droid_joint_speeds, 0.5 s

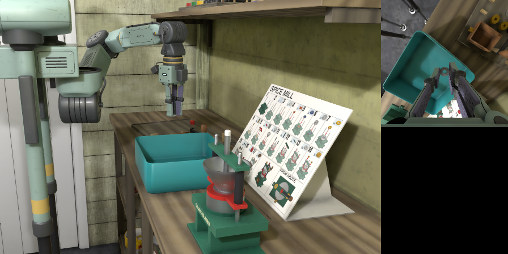R joints -79 112 59 132 -127 -96 -9, 514 18 181, 0 1 -100, 79 61 1, 19. Torso joints 597. Base. Camera 218 -1175 448, 28 93 -25, 96 -28 1

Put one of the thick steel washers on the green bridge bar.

[0.82, 0.06, -0.05, -0.18, -0.06, -0.09, -0.96, 0.91, 0.003, 0.000, 0.000, 0.000]
